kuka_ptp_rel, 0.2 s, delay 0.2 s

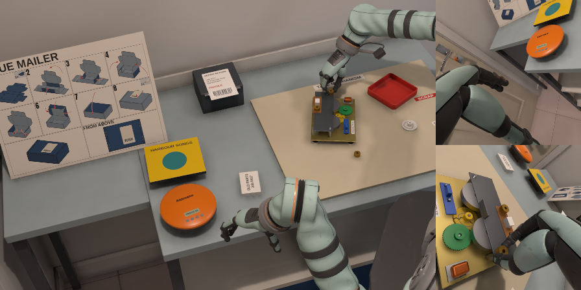R joints 12 69 -17 69 130 -73 -55, 410 -515 65, 0 -1 -100, 63 78 -1, 2, tips 14 30 104, 13 52 105, 5 37 54. L joints 19 -6 -19 131 43 -146 74, 391 102 194, 0 0 -100, -100 0 0, 81, tips 13 10 103, 18 -89 104, 3 -89 105. Torso joints 329. Base. Camera 84 775 1222, 33 -62 -71, -92 -39 -8

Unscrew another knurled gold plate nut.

R: PTP_REL {A1 5.71, A2 -2.35, A3 -2.32, A4 -6.76, A5 1.95, A6 -10.73, A7 -5.09}
R: GRIP(0.0)
L: PTP_REL {A1 -0.03, A2 -0.02, A3 -0.03, A4 0.06, A5 -0.01, A6 -0.04, A7 0.01}
